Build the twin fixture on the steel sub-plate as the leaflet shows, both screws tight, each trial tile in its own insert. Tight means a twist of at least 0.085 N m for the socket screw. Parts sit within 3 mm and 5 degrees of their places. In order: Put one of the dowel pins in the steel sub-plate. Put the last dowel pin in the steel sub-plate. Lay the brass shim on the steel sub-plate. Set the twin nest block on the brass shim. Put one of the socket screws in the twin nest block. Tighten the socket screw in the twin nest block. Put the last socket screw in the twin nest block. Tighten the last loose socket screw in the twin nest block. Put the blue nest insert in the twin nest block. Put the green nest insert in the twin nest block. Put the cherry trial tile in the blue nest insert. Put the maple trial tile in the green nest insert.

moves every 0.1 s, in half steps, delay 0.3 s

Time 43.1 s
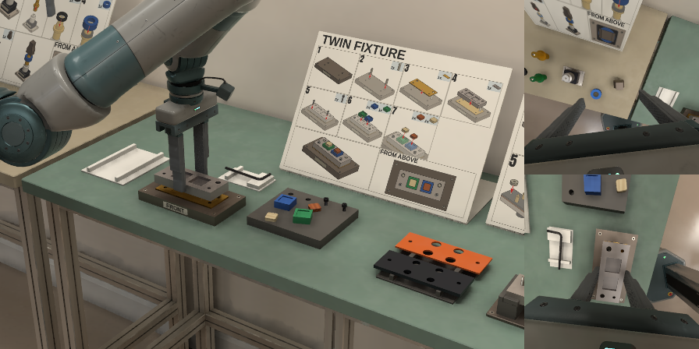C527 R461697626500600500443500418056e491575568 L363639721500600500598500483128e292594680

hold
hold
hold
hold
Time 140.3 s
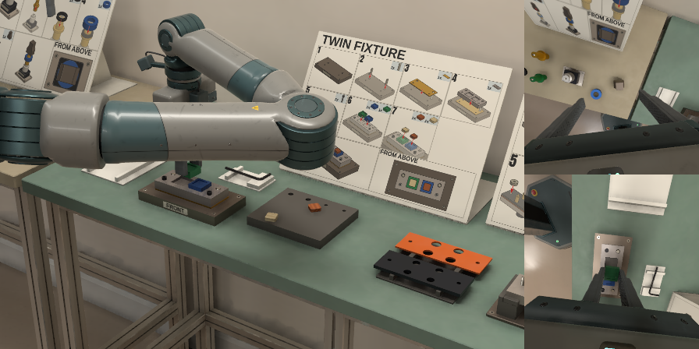C527 R459691629500600500558500581031e512642566 L363639721500600500598500483128e292594680

hold
hold
hold
hold
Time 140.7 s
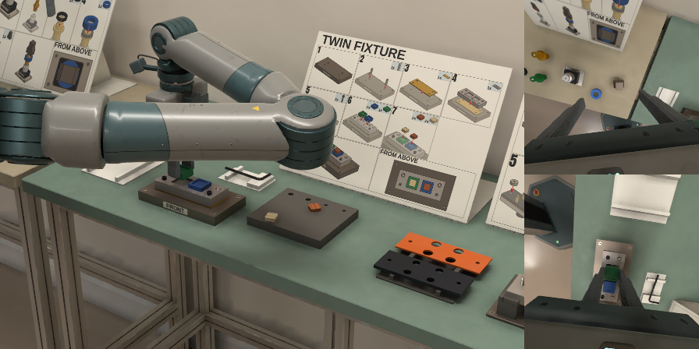C527 R456692630500600500557500582031e511644568 L363639721500600500598500483128e292594680

hold
R500504497
R501512498500502500500
R501516498
R500516500
R498514499
R498512499
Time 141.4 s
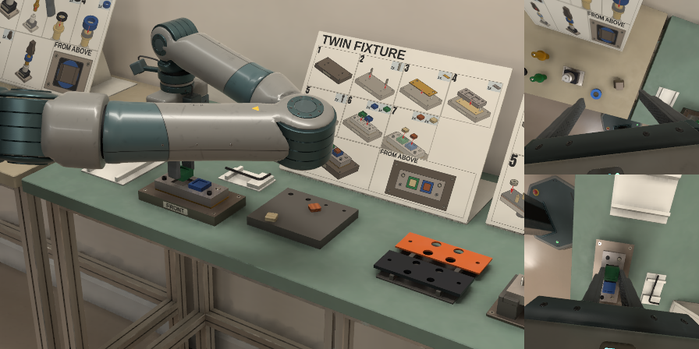C527 R456693630500600500557500582031e512644568 L363639721500600500598500483128e291594680

R497510498
hold
R498510499
hold
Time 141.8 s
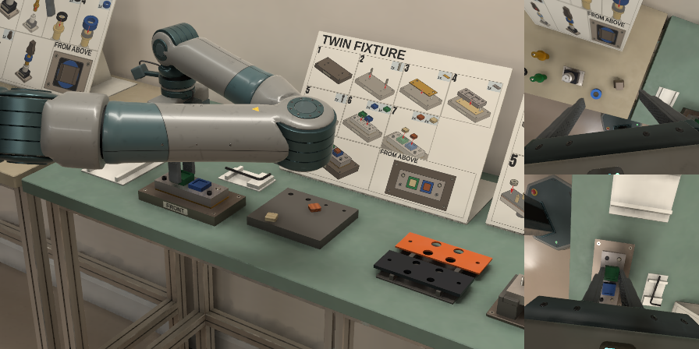C527 R456695630500600500557500582031e512644567 L362639721500600500598500483128e292594680

hold
R498500499501500498514
R498500499500500500509
hold
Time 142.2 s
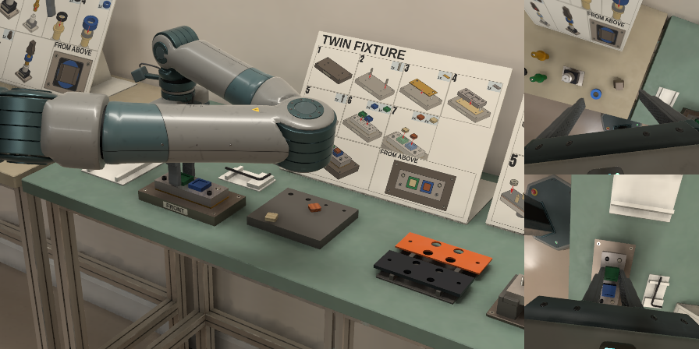C527 R456696630499600500557500582031e512644567 L363639721500600500598500483128e292594680

hold
hold
hold
R508476496500504500500
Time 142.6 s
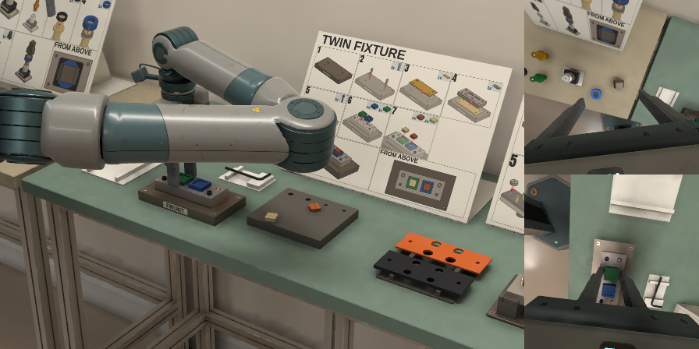C527 R456697630499600500557500582040e512644567 L363639721500600500598500483128e292594680

R521458491500508500500
R561452480501520498500
R595462469500532500493
R624476460500542500500
R637486455500546500500
R641492453501548498500e483456385
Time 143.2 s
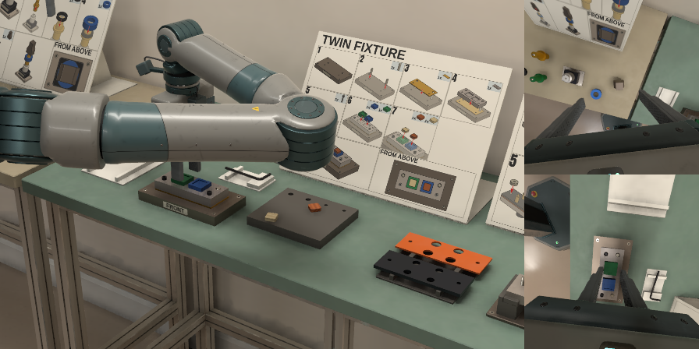C527 R460692629499600500561500580040e512642564 L363639721500600500598500483128e292594680

R643496454500548497500
R642500456500546497500
R641506453500544497500
R638512454500540497500
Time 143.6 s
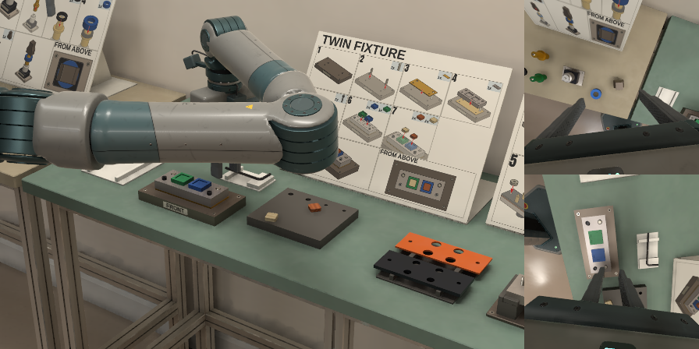C527 R481689622499600500578501562033e510633543 L363639721500600500598500483128e291594680

R632518456500536497500
R609526464501526498500
R579530475
R546522484
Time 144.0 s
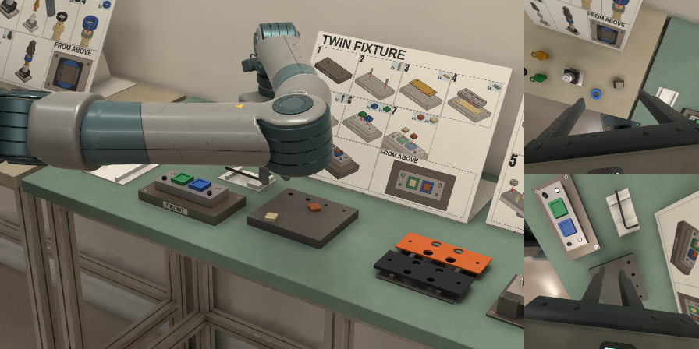C527 R504690615499600500591501541033e507628531 L363639721500600500598500483128e292594680

R520512492501502496500
hold
hold
hold
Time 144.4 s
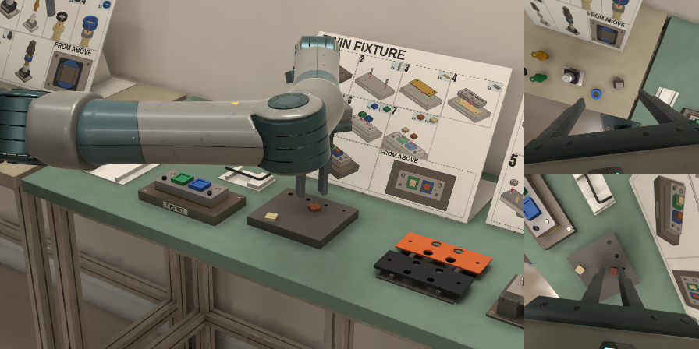C527 R519695611499600500595501530033e506626527 L363639721500600500598500483128e291594680

R498498499500500500500
hold
hold
R498502499500504500500
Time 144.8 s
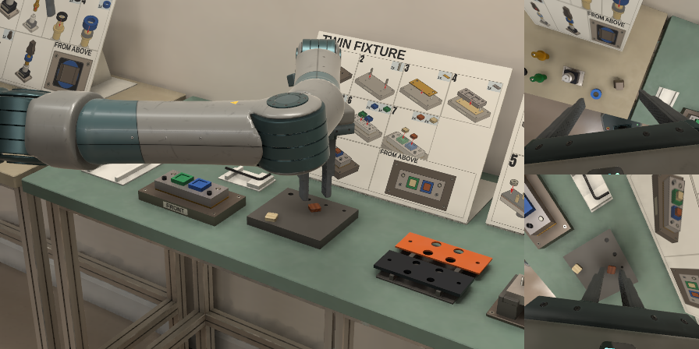C527 R520696610500600500595500530033e505626526 L363639721500600500598500483128e291594680

R498508499500508500500
R498516499500510500500
R498520499500510500500
R498524499
R498524499
R497516498
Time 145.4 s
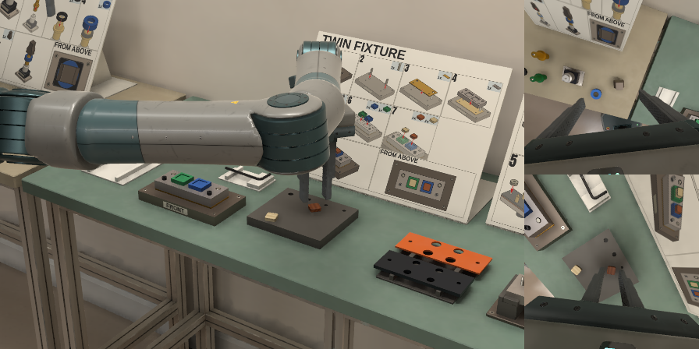C527 R520697611500600500596500527033e505626527 L363639721500600500598500483128e292594680

R497508498
hold
hold
hold
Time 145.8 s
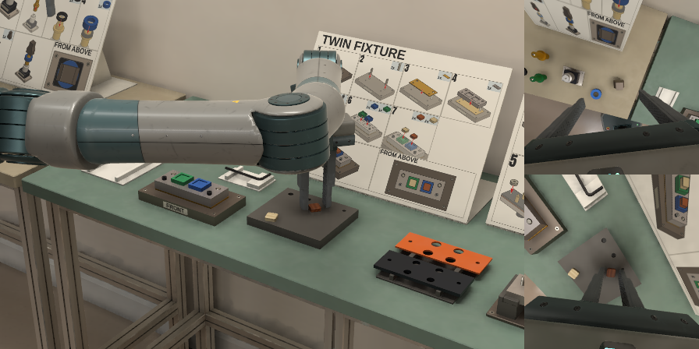C527 R521701610500600500597501524033e506626527 L363639721500600500598500483128e292594680

R498496499500500500467
hold
hold
hold
hold
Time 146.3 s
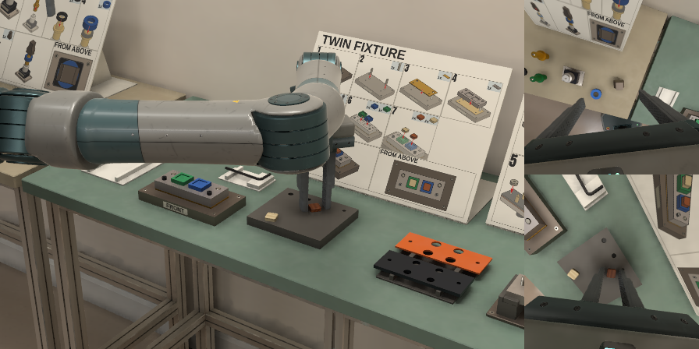C527 R520702610500600500597500524022e506626527 L363639721500600500598500483128e292594680

hold
R498474499e502508501
R494450501e502508501
R479428505500492500500e502506504
R457426509500482500500e505508511
R420440517500466500500
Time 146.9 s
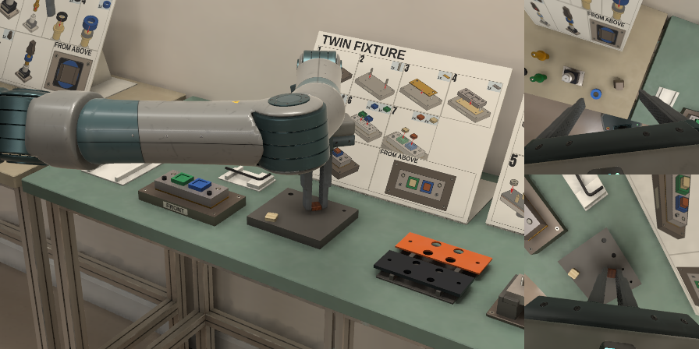C527 R520700611500600500597500524020e506626527 L363639721500600500598500483128e291594680

R389458525500454500500
R369474529500444500500
R360484531499442502500
R358492531499442502500
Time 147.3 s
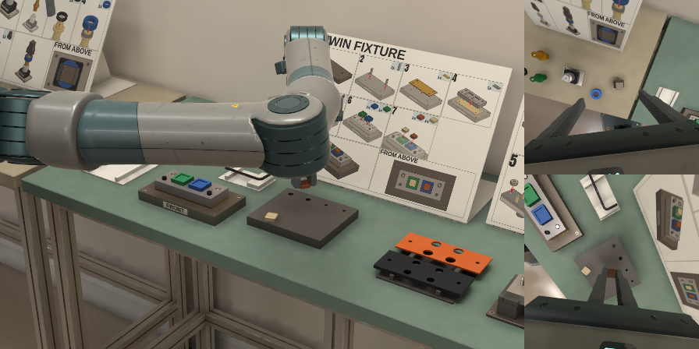C527 R513689613500600500594500535020e506627527 L363639721500600500598500483128e291594680

R356498530499444502500
R356504530499446502500
R362510529500452503500
R385518524500464503500
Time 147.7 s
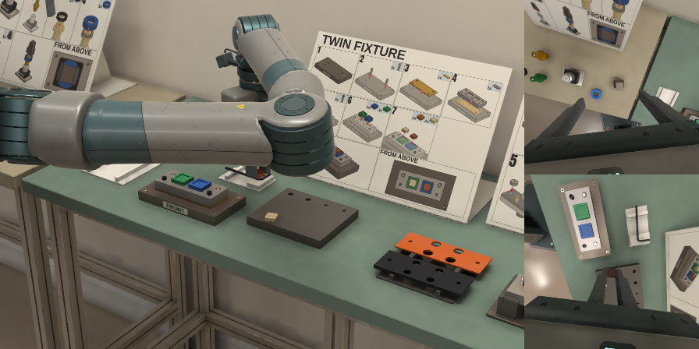C527 R491687618501600500578500563020e508630534 L363639721500600500598500483128e291594680

R413522519500476503500
R446516511
hold
hold
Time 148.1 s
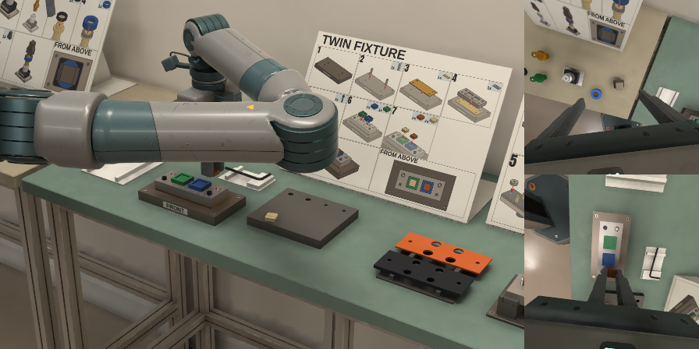C527 R470689622501600500560500580020e511635548 L363639721500600500598500483128e291594680

hold
hold
hold
hold
hold
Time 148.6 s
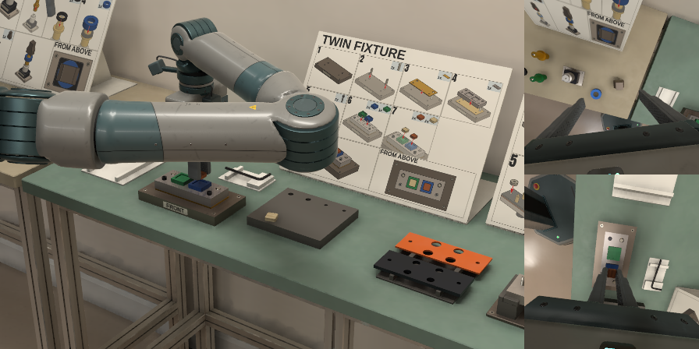C527 R466691623499600500557500582020e512637554 L363639721500600500598500483128e291594680

hold
R497508498
R497516498
R497520498
R498518499
R498510499
hold
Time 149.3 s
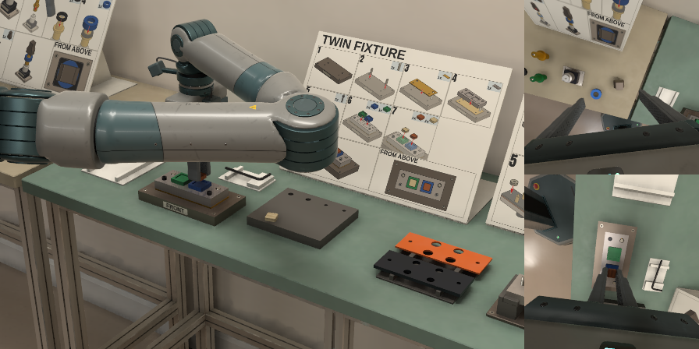C527 R465692623499600500557501582020e512638554 L363639721500600500598500483128e291594680

hold
hold
R498498499500502500514
R498498499500502500509
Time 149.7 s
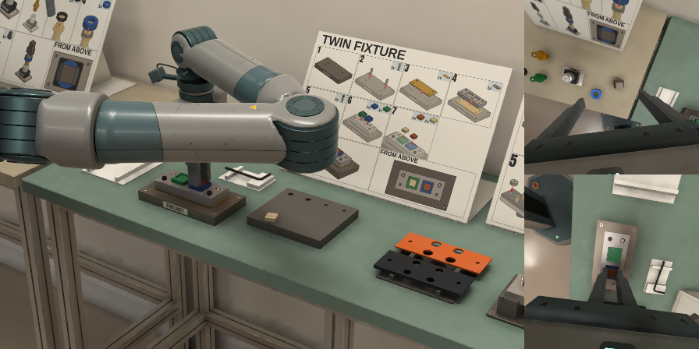C527 R465694623499600500557500582020e512638553 L363639721500600500598500483128e291594680

hold
hold
hold
hold
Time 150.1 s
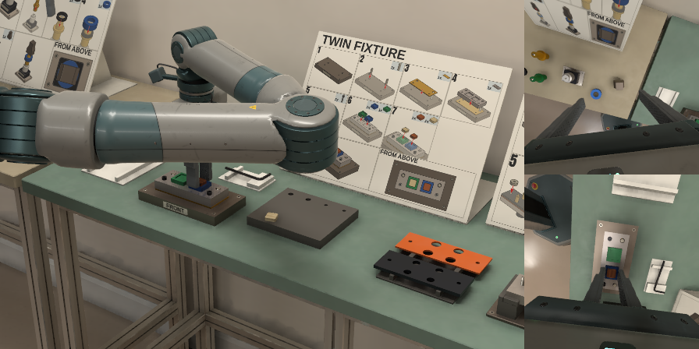C527 R465694623499600500557501582029e512638553 L363639721500600500598500483128e291594680

R506478492500496500500
R520460482500492500500
R553454464501484498500
R584464444501476498504e482460397
R607480429500470500500
R617496421500468500500
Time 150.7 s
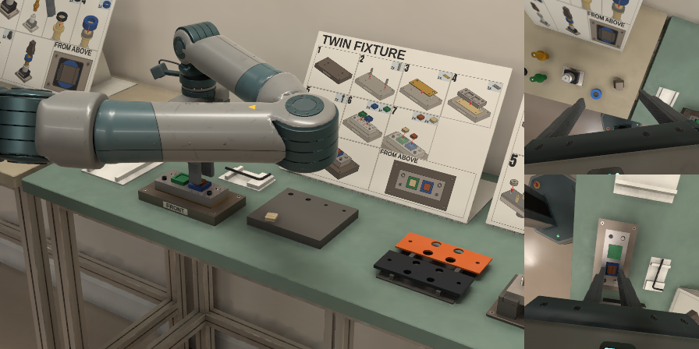C527 R467691622499600500555501583029e511637552 L363639721500600500598500483128e291594680

R618510420500468500500
R613522423501470498500
R590534439501478498500
R563538456e478484455
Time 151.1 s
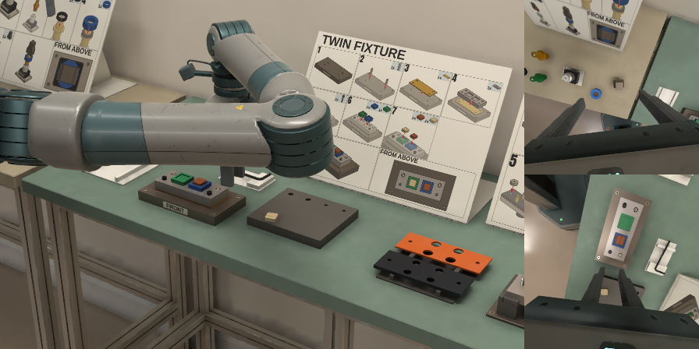C527 R484688611499600500541501591033e508629533 L363639721500600500598500483128e292594680

R535530475500494497500e491498479
R515516489
hold
hold
